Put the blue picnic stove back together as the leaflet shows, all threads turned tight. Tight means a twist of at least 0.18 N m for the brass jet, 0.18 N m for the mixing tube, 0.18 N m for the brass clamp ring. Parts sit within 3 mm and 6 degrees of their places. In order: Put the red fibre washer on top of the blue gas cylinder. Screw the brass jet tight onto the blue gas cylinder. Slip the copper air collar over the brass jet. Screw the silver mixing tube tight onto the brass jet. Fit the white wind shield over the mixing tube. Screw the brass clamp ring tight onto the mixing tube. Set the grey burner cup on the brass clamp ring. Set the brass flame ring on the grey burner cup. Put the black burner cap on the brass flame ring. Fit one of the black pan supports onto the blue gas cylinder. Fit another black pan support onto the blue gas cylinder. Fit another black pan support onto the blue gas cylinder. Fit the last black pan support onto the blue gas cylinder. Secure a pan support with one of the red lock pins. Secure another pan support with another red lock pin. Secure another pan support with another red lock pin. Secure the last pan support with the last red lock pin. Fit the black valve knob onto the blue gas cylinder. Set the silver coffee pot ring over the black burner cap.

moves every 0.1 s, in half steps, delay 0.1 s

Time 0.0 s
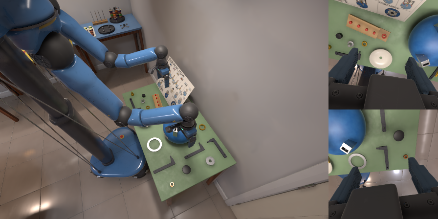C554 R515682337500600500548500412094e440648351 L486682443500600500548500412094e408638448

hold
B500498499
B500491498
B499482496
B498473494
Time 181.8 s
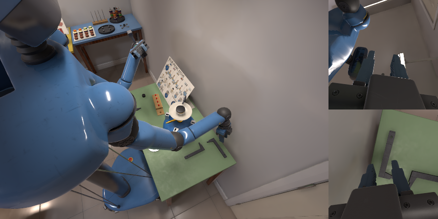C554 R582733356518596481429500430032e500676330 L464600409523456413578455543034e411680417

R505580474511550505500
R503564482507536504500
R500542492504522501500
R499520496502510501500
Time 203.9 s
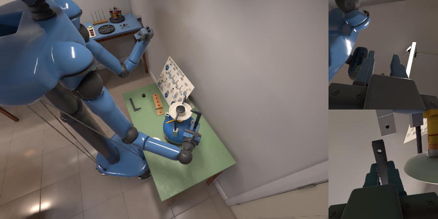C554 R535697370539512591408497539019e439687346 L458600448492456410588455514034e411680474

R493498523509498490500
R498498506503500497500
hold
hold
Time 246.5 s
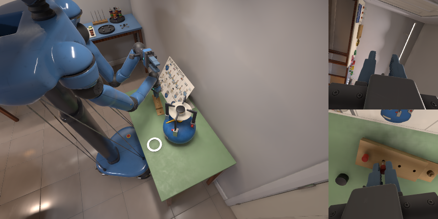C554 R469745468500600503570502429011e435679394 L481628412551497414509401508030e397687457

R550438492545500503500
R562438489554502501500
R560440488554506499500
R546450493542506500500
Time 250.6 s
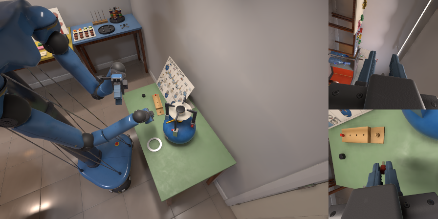C554 R464724403519578559545547424011e380687337 L438628358518497402511401505030e374687428

R550482465556498485500
R548482464555502483500
R544480465553506484500
R542478464553508484500
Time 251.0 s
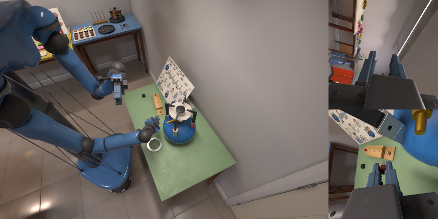C554 R475721394526545585552568448011e381687331 L438628357518498402512401505030e374687428

R546478463551510483500
R547480466547512482500
R541484474536510485500
R531488486524508490500
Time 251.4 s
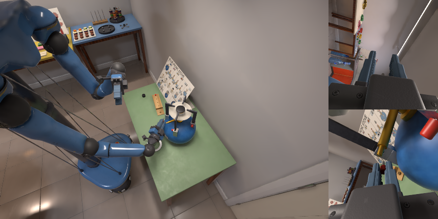C554 R485717387536508593558576471011e388685328 L438628357518498402512401505030e374687428

R516492496
R504496501502502499500
hold
R498498501
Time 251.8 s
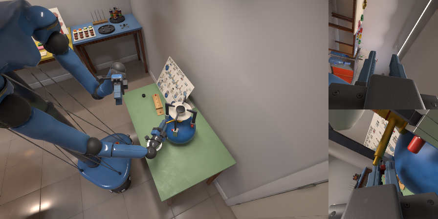C554 R488716386539500592559577475011e393683328 L438628357518497402512401505030e374687428

hold
R497498503498496499500
R496496507498494501500
R500496513
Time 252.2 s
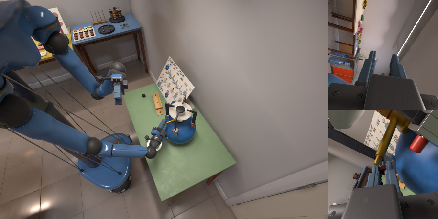C554 R488715386537501593560576475011e393683328 L438628357518498402512401505030e374687428

R504498514
R504500514
R504500514
hold
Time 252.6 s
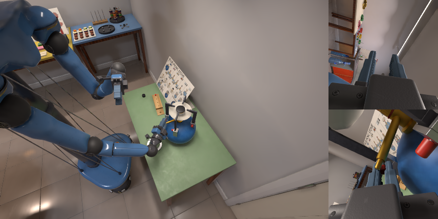C554 R489715389537501593559577476011e394683329 L438628357518498402512401505030e374687428

hold
hold
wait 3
R496498501
hold
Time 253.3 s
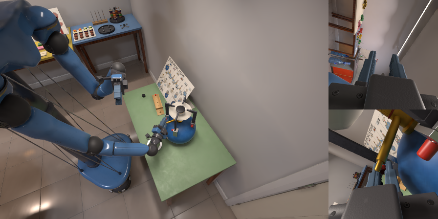C554 R489715390537501593559577476011e395682329 L438628357518498402512401505030e374687428

hold
hold
R502498509 L502512513500498500500
R503498518 L508528531500494500500
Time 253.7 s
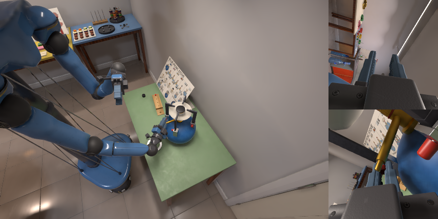C554 R489715390537501593559577475011e394683329 L438628358518497402511401505030e374687428

R505498518 L517546551502482499500
R504498516500498500510 L525560565502470499496
R501498511 L528566575504464499500
L530568577509462498500
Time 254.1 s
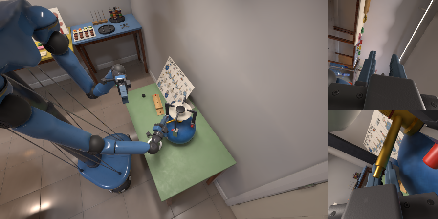C554 R490715393536501593559577476011e396682330 L443640370534499406510401505030e363689432

L530570577513462500500
L529572579516462501500
L530574582520462502500
L532576582524464503500
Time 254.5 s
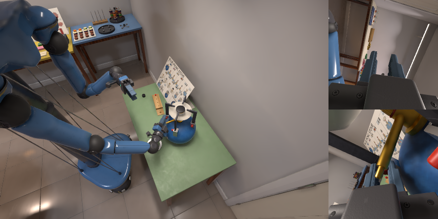C554 R490715393536501593559577476021e396681331 L449655388560508420510401497026e346690434

L530576582527466506500
R499500496 L528574581531468509500
R493500481 L527574581534472512500
R485500466498502499500 L526578583537476517500
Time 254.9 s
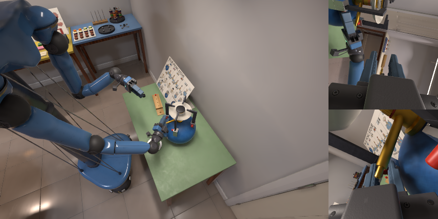C554 R490715393536501593559577476021e396681330 L456672406576527441518404479026e339689433

R474508461490504499500 L524578584538478521500
R461522464480504498500 L522576583536482525500
R442544479465508498500 L520576583535484529500
R426566497453514497500 L517578584534486533500
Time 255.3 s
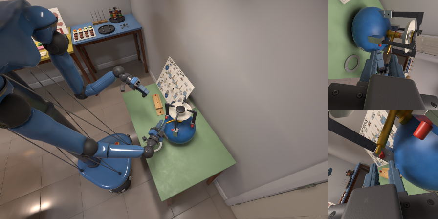C554 R483719384539512591559573465021e387685328 L461690425576553463537417458026e342689432

R419576506447518497500 L513576585533490539500
R421578506445518496500 L511576584529492542500
R426576504451518498500 L511576582526494545500
R432570499458516500500 L510576580523496548500
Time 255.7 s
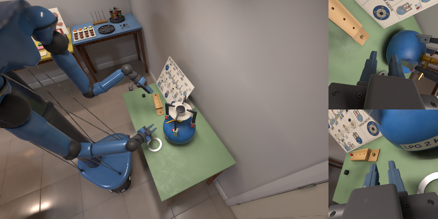C554 R465736385551545574554550432021e362690327 L463707443558580484562444445026e355690435

R447552497471512500500 L506574579519498549500
R464532496484508499500 L505574576515498550500
R482516499 L505574576513496550500
L504572574509498546500
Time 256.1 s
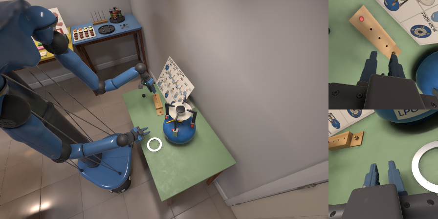C554 R455745385556557559548536420021e350690323 L465724461524597496578478441026e374687440

L503570568504498537500
L506566560502498523500
L503552540501500511500
L500536523
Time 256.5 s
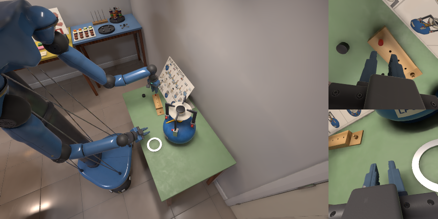C554 R455746385556558559548536420021e350690323 L466739475500600499581500442026e390680448

L500518508502500499500
hold
L501500498
hold
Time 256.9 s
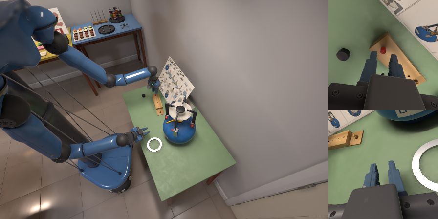C554 R455746385556557559548536420021e350690323 L466743477500600500581500441026e392679449

R500500500
hold
L498506499
L498518499
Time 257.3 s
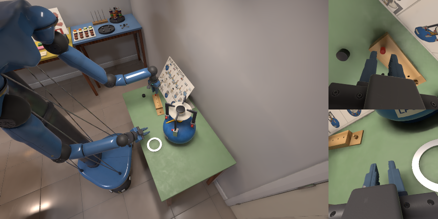C554 R455746385556557559548536420021e350690323 L466743477500600500581500441026e392680449

L498530499
L501536498500498500500
L501534498
L500526500
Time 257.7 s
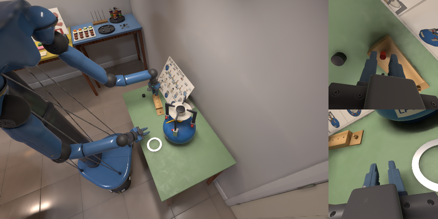C554 R455746385556557559548536420021e350690323 L466750477500600500581500442026e392679449

L500516500
hold
hold
L500498500500500500475
hold
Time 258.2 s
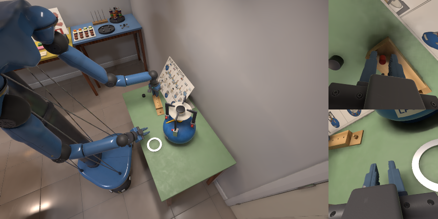C554 R455746385556557559548536420021e350690323 L466753477500600500582500442026e393679449

hold
hold
hold
hold
hold
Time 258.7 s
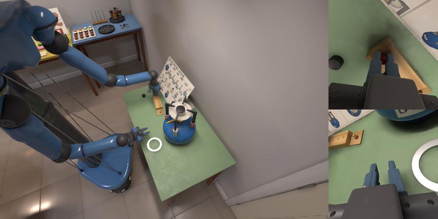C554 R455746385556557559548536420021e350690323 L466753477500600500582500442012e393679449

hold
L500484500
L500468500498500499500
L501456498497500495500
L503450490493498490500
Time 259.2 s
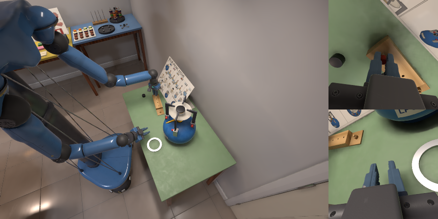C554 R455746385556557559548536420021e350690323 L466750477500600499582500442012e392679449

L514446465484492477500
L527446437475488464500
L533454422469484458500
L539464417465482456500
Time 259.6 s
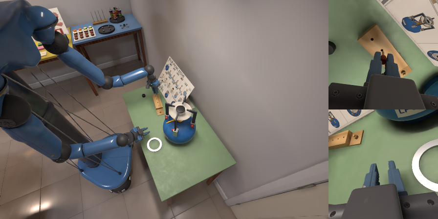C554 R455746385556557559548536420021e350690323 L469738469518598489583479448012e384683447

L542470419462482458500
L544472419460482459500
L543474423460480459500
L545474425459480461500
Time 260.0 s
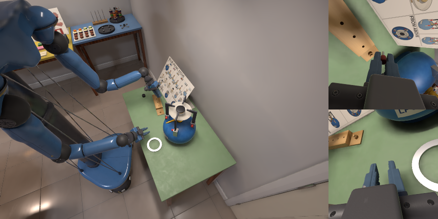C554 R455746385556557559548536420021e350690323 L478731452549581469576442470012e374687442

L547474424457480461500
L549474425457480462500
L550472427457480462500
L551472432460482465500
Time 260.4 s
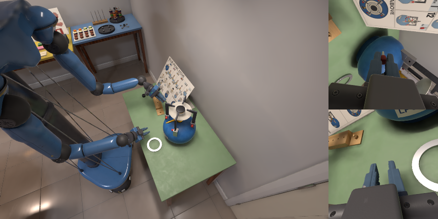C554 R455746385556557559548536420021e350690323 L489725435575551457557418502012e368688439

L548476441465484469500
L546480449470486475500
L539484457477490479500
L535486464482492482500
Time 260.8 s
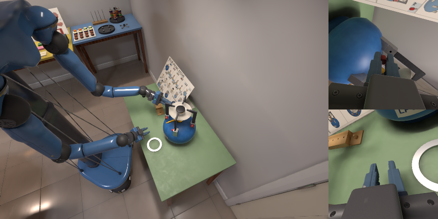C554 R455746385556557559548536420021e350690323 L500719422588520457535412531012e371688436

L534488468484494485500
L534488470487494488500
L532490476490496491500
L528494483493498494500
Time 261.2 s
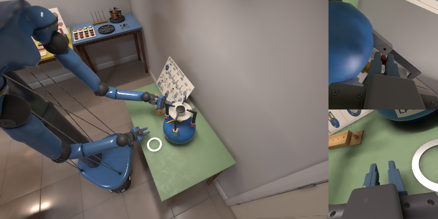C554 R455746385556557559548536420021e350690323 L508716414592504461522413544012e379686435

L517496492
L505498497
hold
hold
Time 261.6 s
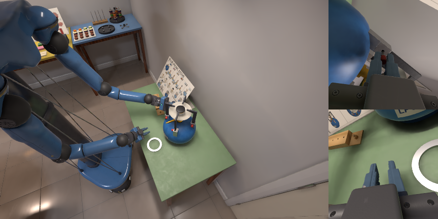C554 R455746385556557559548536420021e350690323 L512715412592500461519414546012e384684434

L498500499
hold
hold
L499500498
hold
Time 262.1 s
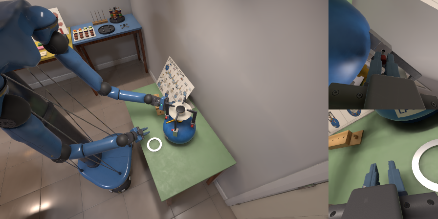C554 R455746385556557559548536420021e350690323 L511715412592500461519414546012e383684434

hold
hold
L505498497
L512498495499502498500
L514498494
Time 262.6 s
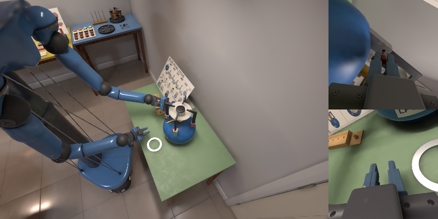C554 R455746385556557559548536420021e350690323 L512715411592500461519413546012e384684434

L512498495
L509500496
L507500496
L505498497
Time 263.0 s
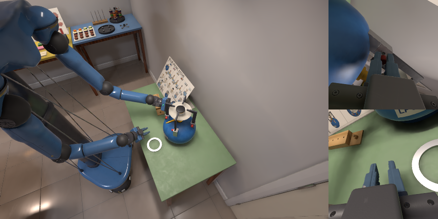C554 R455746385556557559548536420021e350690323 L515715410592499461519414547012e388683434

hold
hold
R479506494498498501500 L507500496
R456512485496498505500 L516500494
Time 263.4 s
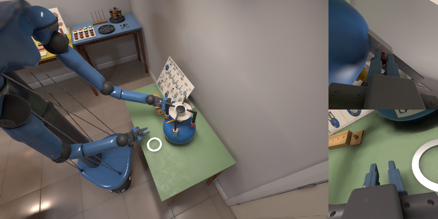C554 R454746385556558559548536420021e350690323 L515715410592499461519414547012e388682434

R431520478492496512500 L517500492
R411528470488492519500 L512498493500500500510
R397530466486490525500
R393530467485490529500
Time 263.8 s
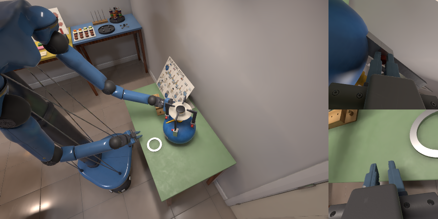C554 R437751379546568557547536419021e340688320 L518715408592499461519414547012e393680433

R393532467485488529500
R395532465486488527500
R397530466485490525500
R405528468488492521500 L500500500
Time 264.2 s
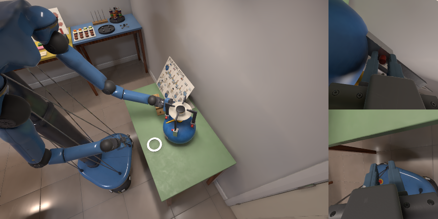C554 R414758371526582552546536419021e329684316 L519715408592499461519414547022e393680433

R428520477492494514500
R453512484495496509500 L498500501
R477506493 L485500508
L469500514
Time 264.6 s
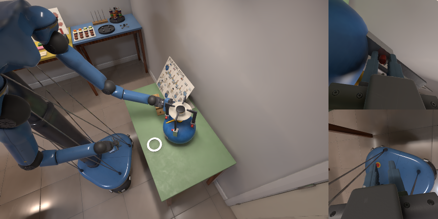C554 R400762366516587547546536419021e321681313 L518715409592499460519414547022e393680433

L455504520503500503500
L449506527509500505500
L447508531515502506500
L451512532519504507500
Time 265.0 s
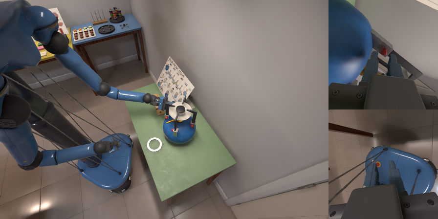C554 R400762366516587548546536419021e321681312 L508716414592503460521412542022e381685434

L453518534522506511500
L451522538528508512500
L448524543532508513500
L444526550535510516525
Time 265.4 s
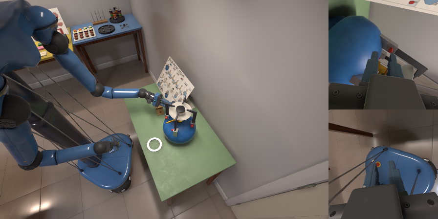C554 R400762366516587548546536419021e321681312 L497720422589519458531408524022e369688436

L438530557542514521500
L432534563547518524500
L430536567549522525500
L435536566549524525500
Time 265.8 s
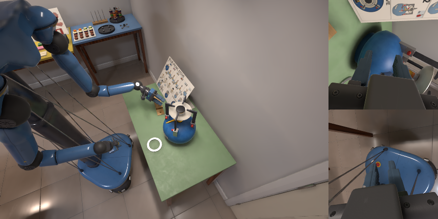C554 R400762366516587548546536419021e321681312 L482727435579546459546412490047e361690436

L437532567549526527500
L437530567546526528500
L437528567544528529500
L434526568543530531500
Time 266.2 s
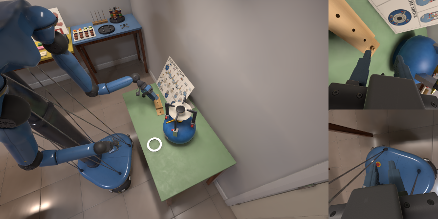C554 R400762366516587548546536419021e321681312 L467734450559574467557433452047e359690437

L434522570541532533500
L433522572538532534500
L432522578536532535500
L432522578533532537500
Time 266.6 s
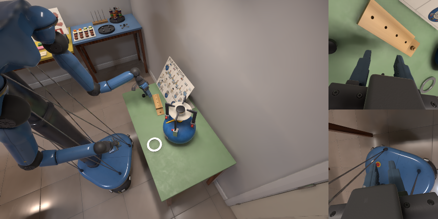C554 R400762366516587548546536419021e321681312 L452740466532593482555467424047e362689439

L435528573529530537500
L446534564522526533500
L465538540514520525500
L485534516510512515500
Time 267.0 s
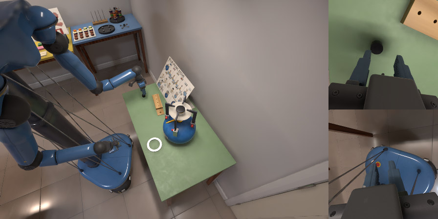C554 R400762366516587548546536419021e321681312 L439746481505600497543495410047e366688442

L497520503
L500506500
hold
hold
hold
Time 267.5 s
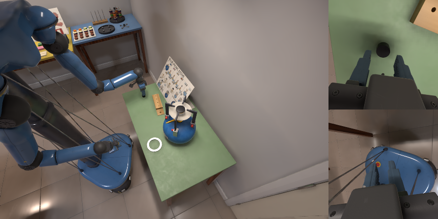C554 R400762366516587548546536419021e321681312 L438750482500600500540500408047e368688443

hold
L502500501
hold
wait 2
L500510500
